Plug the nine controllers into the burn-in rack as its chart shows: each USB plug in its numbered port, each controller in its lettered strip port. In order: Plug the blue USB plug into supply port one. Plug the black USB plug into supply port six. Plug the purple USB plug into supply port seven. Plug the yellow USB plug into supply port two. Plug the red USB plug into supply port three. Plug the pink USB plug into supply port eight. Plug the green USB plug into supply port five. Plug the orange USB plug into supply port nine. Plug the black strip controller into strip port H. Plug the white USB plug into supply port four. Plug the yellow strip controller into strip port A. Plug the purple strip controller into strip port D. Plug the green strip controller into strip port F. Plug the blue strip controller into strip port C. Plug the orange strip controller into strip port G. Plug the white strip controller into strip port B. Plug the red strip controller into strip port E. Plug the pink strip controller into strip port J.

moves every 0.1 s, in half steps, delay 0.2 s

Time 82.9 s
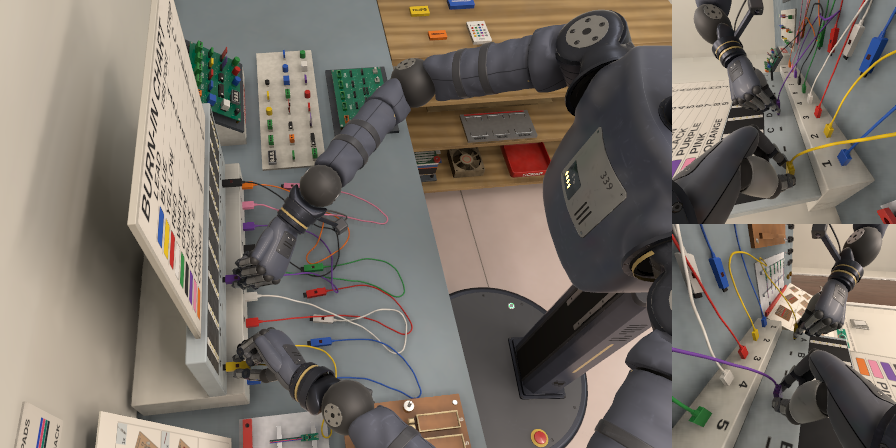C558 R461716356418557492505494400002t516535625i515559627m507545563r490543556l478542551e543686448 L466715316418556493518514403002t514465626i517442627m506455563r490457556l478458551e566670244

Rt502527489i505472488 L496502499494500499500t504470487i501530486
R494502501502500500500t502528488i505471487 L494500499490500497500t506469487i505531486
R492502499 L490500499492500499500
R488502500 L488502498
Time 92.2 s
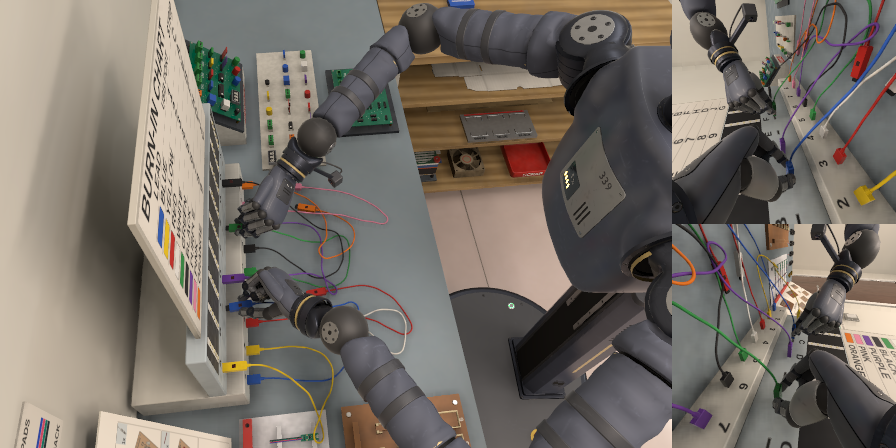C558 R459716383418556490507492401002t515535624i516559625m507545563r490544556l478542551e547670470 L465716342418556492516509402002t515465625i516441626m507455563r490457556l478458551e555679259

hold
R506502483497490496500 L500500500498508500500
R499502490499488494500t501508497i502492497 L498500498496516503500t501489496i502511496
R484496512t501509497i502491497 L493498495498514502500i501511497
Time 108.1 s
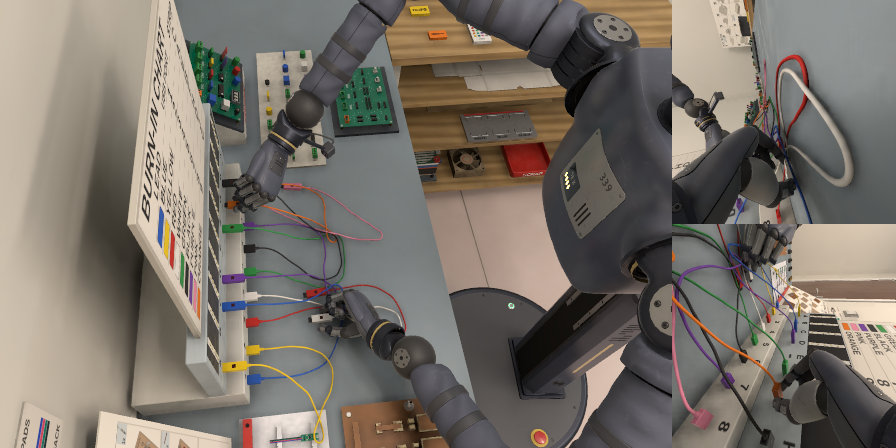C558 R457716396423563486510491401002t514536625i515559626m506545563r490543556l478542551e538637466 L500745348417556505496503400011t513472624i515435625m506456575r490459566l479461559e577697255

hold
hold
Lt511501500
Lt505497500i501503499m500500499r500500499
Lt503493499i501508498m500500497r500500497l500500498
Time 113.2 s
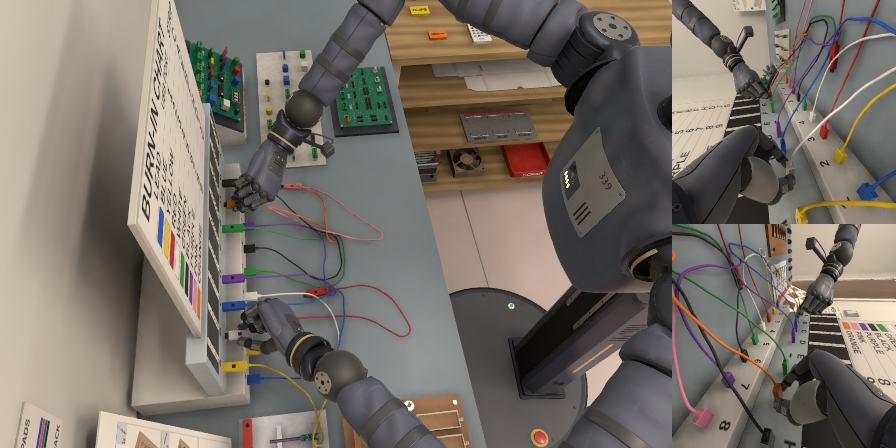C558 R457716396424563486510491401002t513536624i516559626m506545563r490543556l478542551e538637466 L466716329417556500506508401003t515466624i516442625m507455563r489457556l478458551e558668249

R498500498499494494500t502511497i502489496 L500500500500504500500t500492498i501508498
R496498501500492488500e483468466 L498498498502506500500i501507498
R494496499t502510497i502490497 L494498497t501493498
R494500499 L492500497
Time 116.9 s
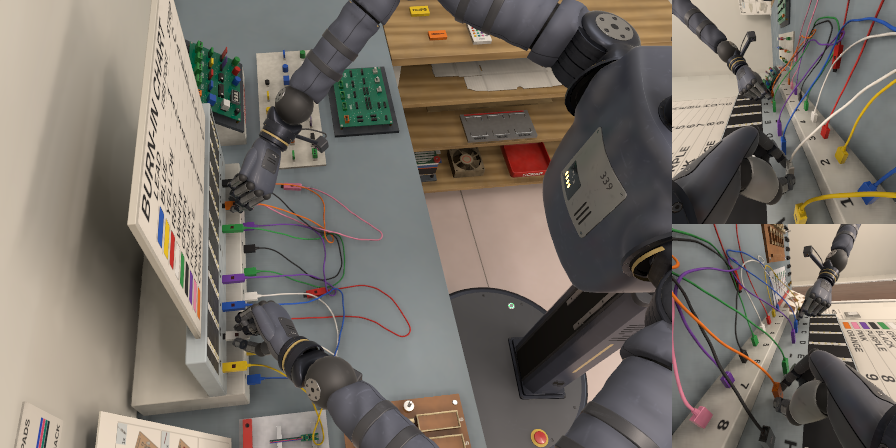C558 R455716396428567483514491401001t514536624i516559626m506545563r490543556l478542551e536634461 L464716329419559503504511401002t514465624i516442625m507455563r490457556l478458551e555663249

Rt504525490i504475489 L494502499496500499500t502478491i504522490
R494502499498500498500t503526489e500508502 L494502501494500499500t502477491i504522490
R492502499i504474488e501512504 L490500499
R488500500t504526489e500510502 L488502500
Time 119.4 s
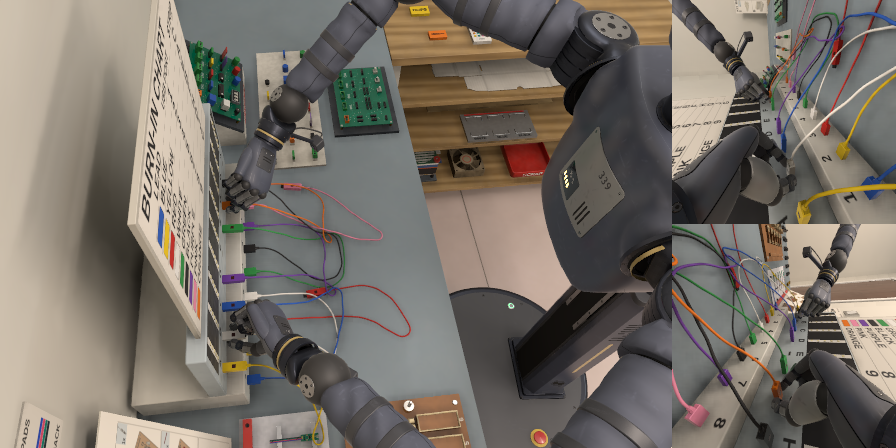C558 R454715396428568482514489402005t516533624i516562626m507545563r490543556l478542551e537636464 L463714328420559502504509400006t516468624i516439625m507455563r490457556l478458551e554660250

R550476525503506506500i499502500m500500505r500498506l500498505 L559470532498494500500t500501500i500498500m500500502r500500503l500501501
R553500547503508508500m500498506r500499504 L567482559498492502500t499502500i500498500m500501507r500502506l501502505
R548524570503508508500i500499500m500500507r500500503l500500502 L568498579496490503500i500498500m500501505r500501503l500502504
R543540579503508506500r500500502l501500502 L563508592496490503500m500502505r500502505l501501505
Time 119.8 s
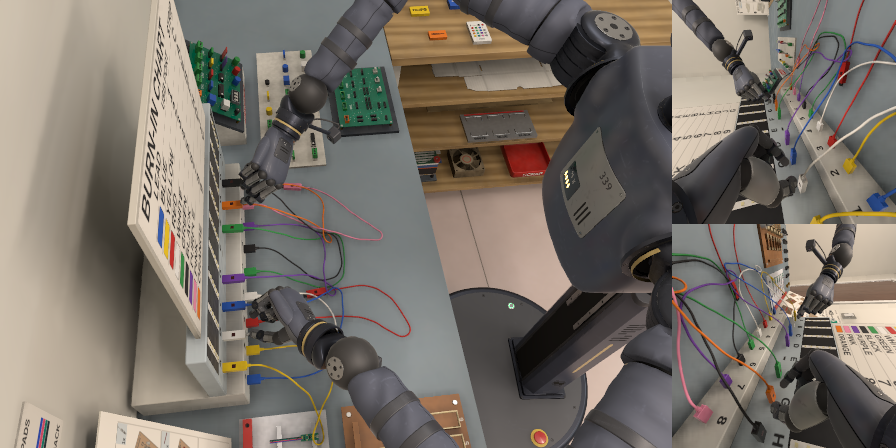C558 R466712404425565487510492401011t515528624i515566625m507543569r490540562l478539556e546636475 L477710337419559497508507401009t516471624i515436625m507456567r490458560l478460554e560669248

R539544579503508506500m500501504r500500502 L559514593496490503500i500499500m500502504l501501504
R537546576503508506500r500500502l500500502 L559524591498492500500r500502503l501501504
R536548574503508508500r500500502l500500502 L556538583498492500500r500500502l500500502
R536552570503508508500r500500502 L538564557498492502500m499499501r500500502l500500501e506564558
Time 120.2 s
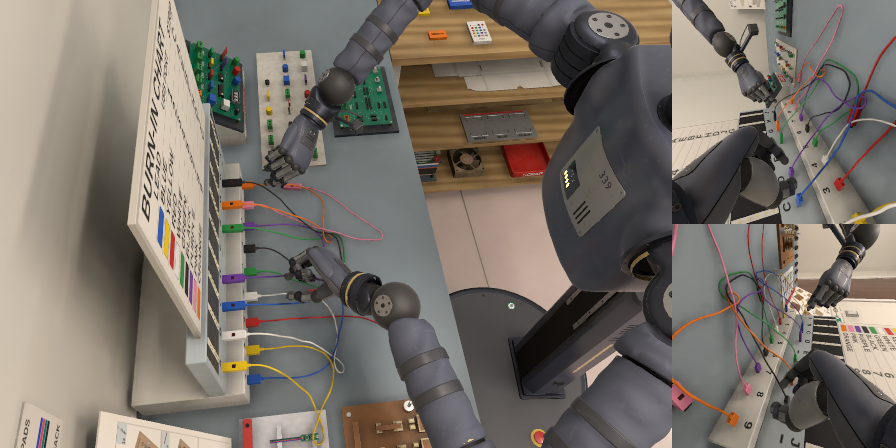C558 R474721421421561493504495400011t515528624i515566625m507543574r490540564l479539558e560646488 L490714357419558491515505401010t515471624i515435626m507459572r490460564l479461559e558685260

R531554562503508506500l500500501 L518586530496492503500
R519552538501506506500 L507584509498494500500m500499501
R508546515501504504500 L502564502500496500500m500499502
R502528502 L500536498
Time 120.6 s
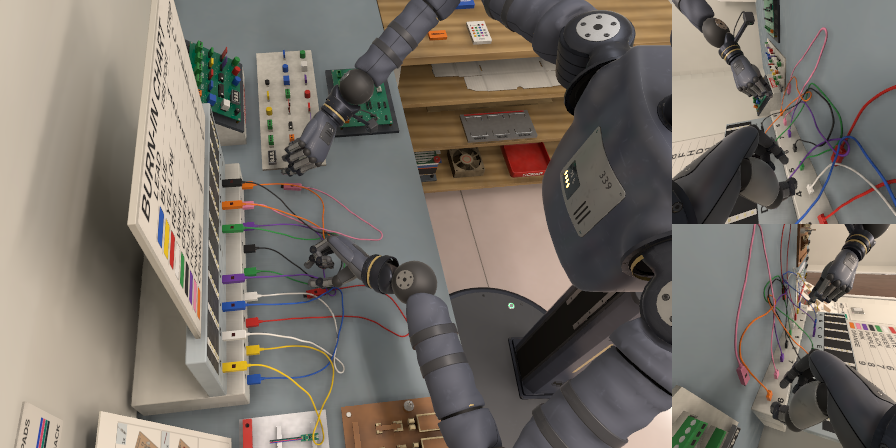C558 R479731432419558498500496400011t515528624i515566625m507543574r490540566l478539559e571657493 L494728363419557485520504402010t515471624i515434626m506458572r490460566l479461559e562697270

R500508498500502500500
Lm500499501
hold
R500500500
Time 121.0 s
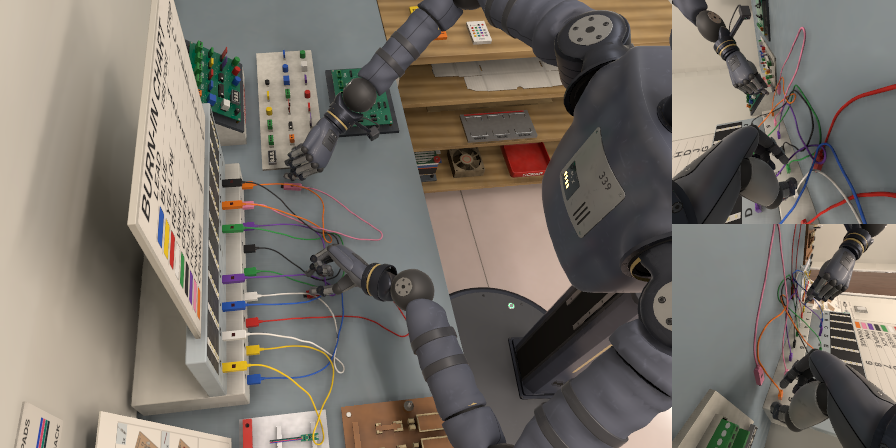C558 R480735432418558499498496400011t515528624i515566625m507543574r490540566l478539559e572661493 L494733362419557485521504402011t515471624i515434626m506457574r490460566l479461559e564700271

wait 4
R502498500
hold
hold
hold
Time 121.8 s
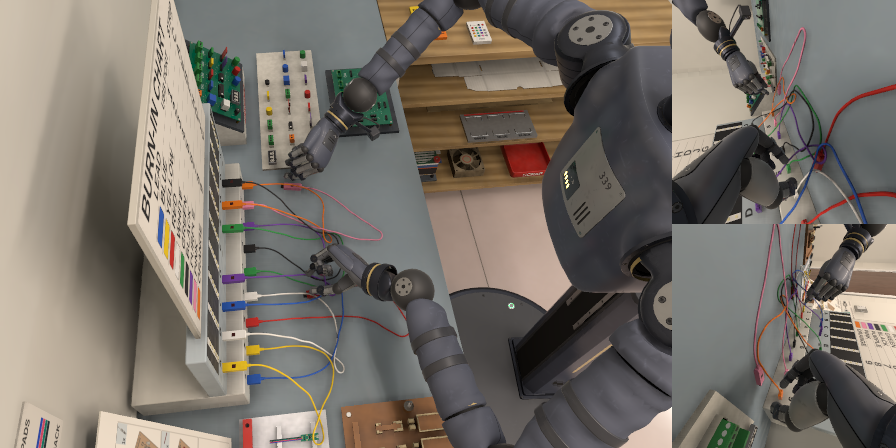C558 R480735432418558499498496400011t515528624i515566625m507543574r490540566l478539559e572661493 L494733362419557485521504402011t515471624i515434626m506456574r490460566l479461559e563700271

R502504500t500502500i500498500 L498506502t500497501i500505500
R502506500500502500500t500508498i501492498m500500498r500500499l501500499 L497510505500498500500
R500510498500504502500t500503499i500498499m499500500r500500501l501500500 L487514508t500496500i500506500
R498514498500504502500t500508498i501493498m500500499r500500499l500500499 L475516508t500494500i501506500
R496518503500504500500t500499501i500501501m500500501r500500501l500500501 L466518505i501505500
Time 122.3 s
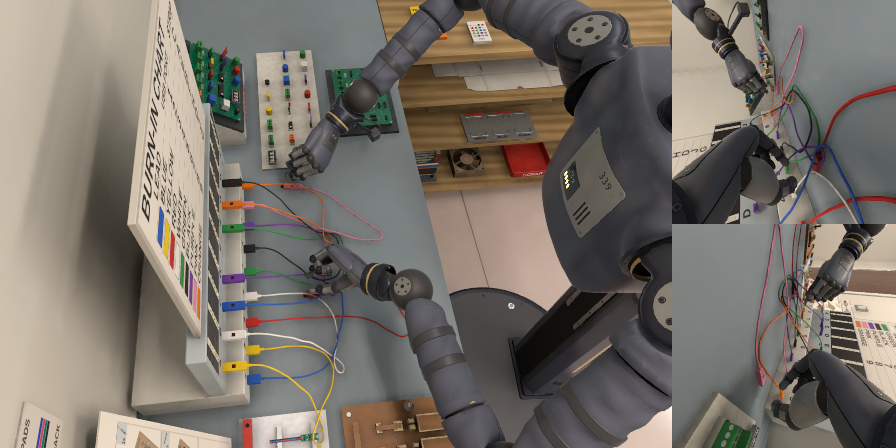C558 R480736432418557501497496400003t515533623i516560624m506543573r490540565l479539559e573663493 L493735363419557484522504402006t515469625i515439626m506456574r490460566l479461559e563701272

R496518503500504500500t500504499i500496499m500500499r500500499l500500499 L466518501t500495500
R498516500t500496501i499505501m500500501r500500501l500500501 L476520499t500496499i500505499m500500499
R500516500t500496501i500503501 L486522500500500500500t500492497i501509497m500500497r500500498l500500498
R500512500 L496522499t500499500i500499500m500501500r500500501l501500500
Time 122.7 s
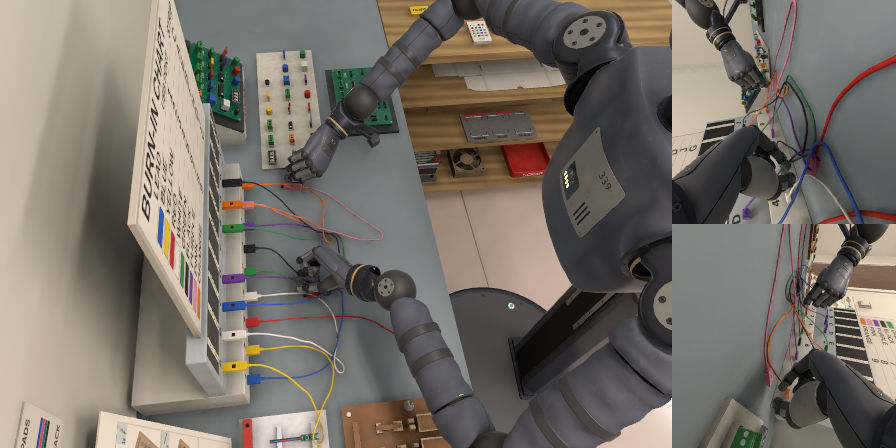C558 R479740433418557503494496400001t515536623i516559624m506543573r490540565l479539559e574667492 L486739364419557484522504403000t515462624i516445625m506456574r490460566l479461559e561701275

R502510498i500501501 L500518500m500500501r500500501l500500501
R502506498 L502514500r500500501l500500501
L502508498
L500504498
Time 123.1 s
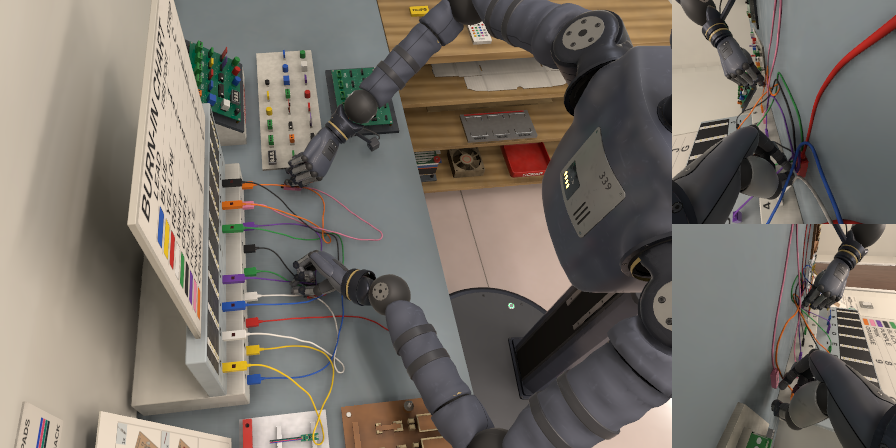C558 R479742433418557503494497400007t515531624i516563626m507543574r490540566l478539560e574669491 L486743364419557484522504403000t515461624i516445625m506456574r490460566l478461560e563702277

hold
hold
hold
R499500492 L504500497t500508500i499491500
R500502484500502500500 L505500493i498490500
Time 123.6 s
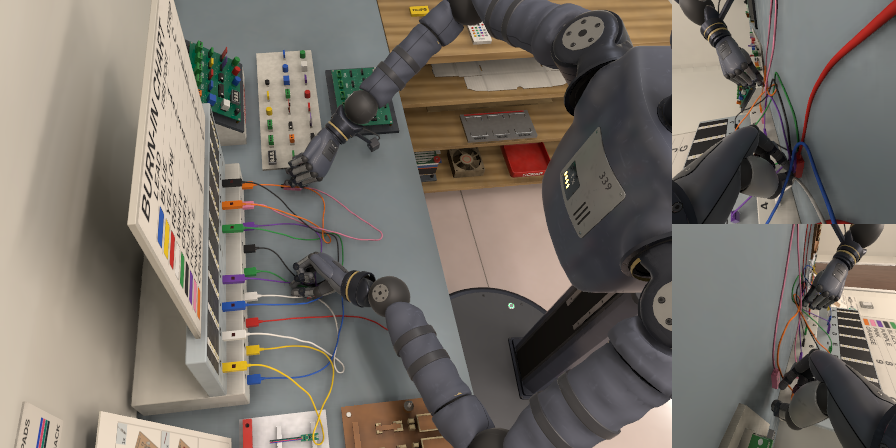C558 R479742432418557503494497400007t515531624i516563626m507543574r490540566l478539560e574669491 L485743364419557484522504403000t515462624i516444625m506456574r490460566l478461560e563702277

R501504480 L509502489500500498500i498490500
R504504483 L514502486
R507506489 L518502487
R511508494 L519502493
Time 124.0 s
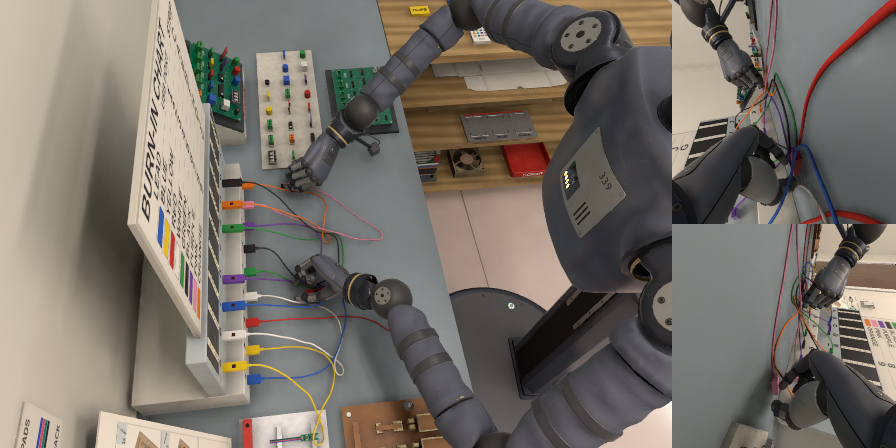C558 R480743429418557503493496400007t515531624i516563626m507543574r490540566l478539560e574672490 L488744361420558484522503402009t515469624i515433625m506456574r490460566l478461560e564702274

R512506496 L525502503i500503500e507502495
R512506498i500499499 L527500506i501504500
R508512501 L525500505
R504518499 L523502505i500502500
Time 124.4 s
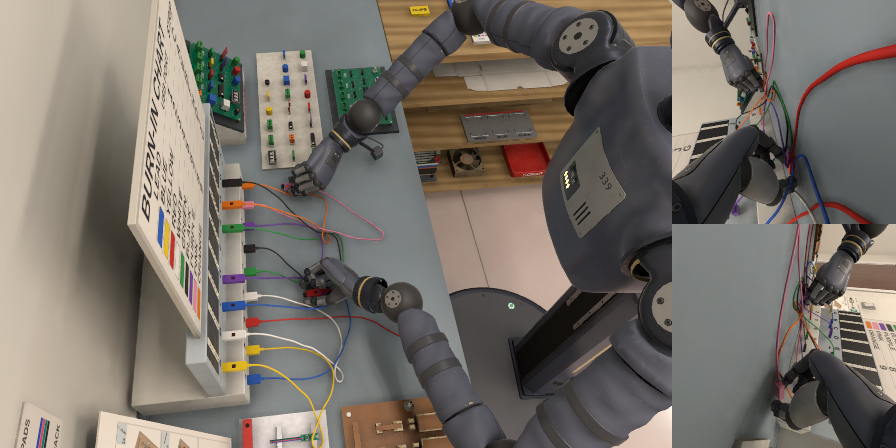C558 R482744428418557503493497400007t515531624i516563626m507543574r490540566l478539560e577675490 L493744361420558484522503402008t515469624i515435626m506456574r490460566l478461560e566703273

R502516500 L515512504
L506520503
L502518502
Rt503500500i499501501 L502516500t502499500i500501500
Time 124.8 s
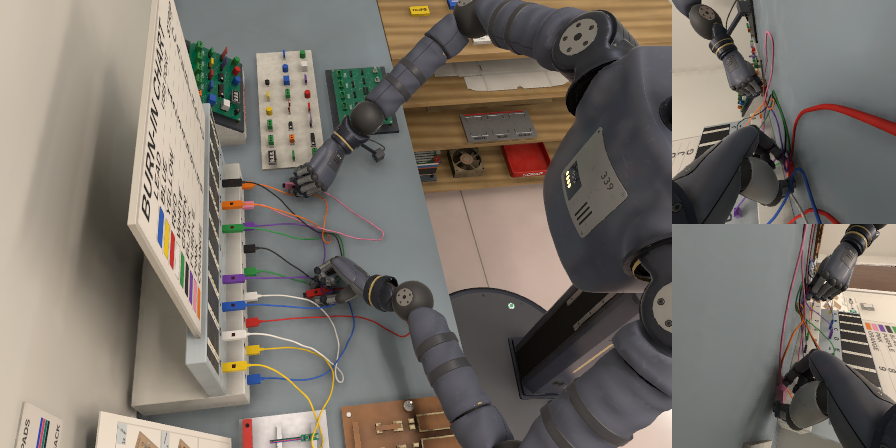C558 R482745428417556503493496400007t513531624i515562625m507543574r490540566l478539560e577676490 L496745362419557484522504403008t513470624i515437626m506456574r490460566l478461560e568704273

Rt504500500 Lt503499500
hold
Lt504499500
Rt504497501i499505501 Lt503495500i501506500
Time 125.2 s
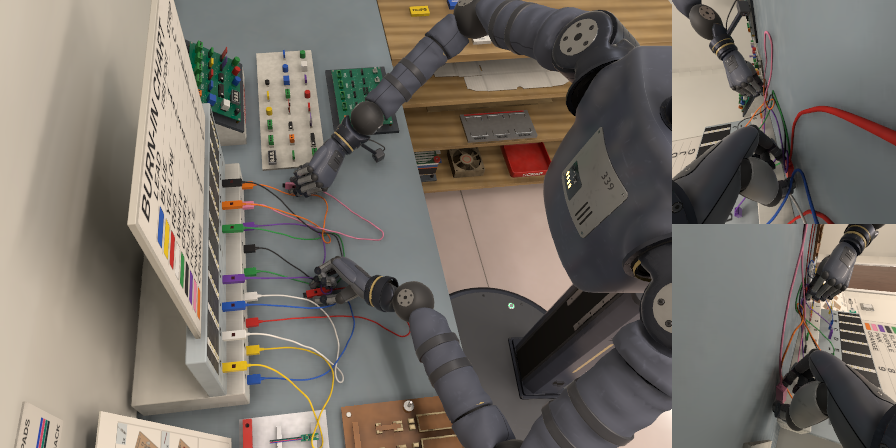C558 R482745428417556503494496400006t513531624i515561625m507543574r490540566l478539560e577676490 L496745362419557484522504403008t513470624i515437626m506456574r490460566l478461560e569705273

R501504504t505497501i499506501 Lt502495500
R501494506t505496501 L502516500497500496500t502494500i501507500
R499490510i499504500 Lt502494500i501504499
R500490512t504497500i500500499 Lt502495499i501508498
R497492510t500499500 Lt503486495i503518494m500500498r500500498l501500498
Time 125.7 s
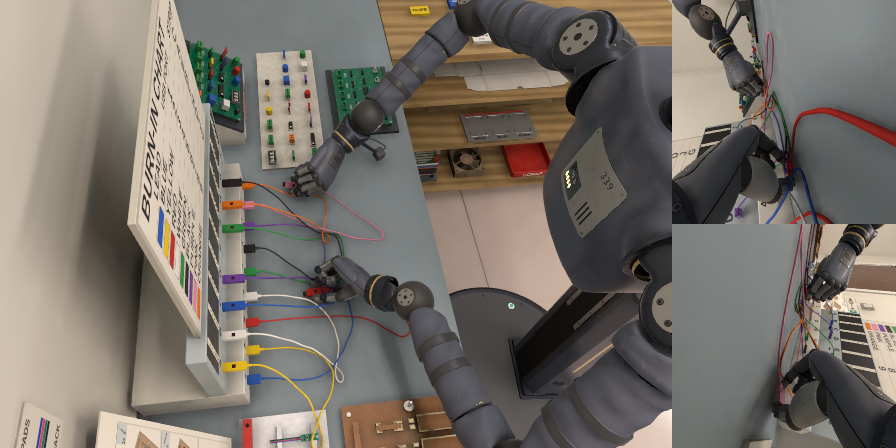C558 R483744429418557503494496400011t516529625i515566626m507543574r490540566l478539560e577674491 L496745363419556484522504403003t513466625i515440627m506456574r490460566l478461560e569705273

R497494508t497501500i500499500 Lt504478491i505526490m500500497r500500497
R499498508 Lt504477490i505528488m500500497r500500497l501500497
L503512495m500500497r500500497
R499500496 L504492497t503478491m500500497r500500497l501500497
